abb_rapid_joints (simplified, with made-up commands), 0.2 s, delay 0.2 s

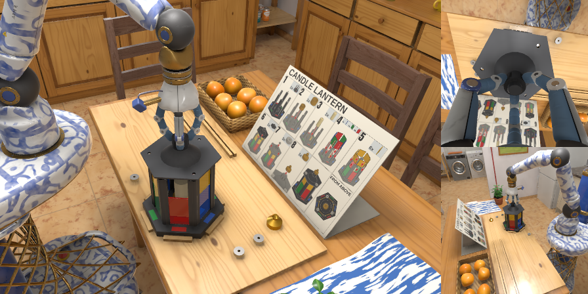R joints 43 19 -32 101 10 64 -121, 210 -409 248, -1 -1 -100, 73 68 -1, 31, tips 0 -23 146, 21 12 145, -21 12 146. Torso joints 500. Base. Camera -291 -900 763, 63 47 -61, 62 -79 3
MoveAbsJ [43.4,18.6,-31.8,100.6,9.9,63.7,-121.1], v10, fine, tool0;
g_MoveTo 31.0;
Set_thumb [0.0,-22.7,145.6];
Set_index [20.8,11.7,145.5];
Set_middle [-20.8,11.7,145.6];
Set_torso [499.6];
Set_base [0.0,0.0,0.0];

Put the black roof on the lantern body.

MoveAbsJ [43.6,19.2,-31.6,101.6,10.3,62.1,-121.4], v30, fine, tool0;
g_MoveTo 16.1;
Set_thumb [0.0,2.2,132.6];
Set_index [-9.1,-5.4,125.6];
Set_middle [8.2,-7.3,125.6];
Set_base [0.1,0.2,0.0];
